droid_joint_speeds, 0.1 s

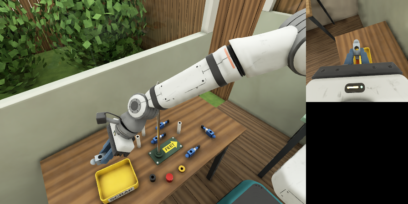R joints -51 50 77 53 25 107, 492 652 269, 11 66 -75, 99 -17 -1, 20. Torso joints 529. Camera 174 643 751, 64 -37 -68, -52 -85 -3

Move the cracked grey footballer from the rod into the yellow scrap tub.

[0.01, 0.43, -0.13, 0.60, -0.25, -0.59, 1.00, 0.000]
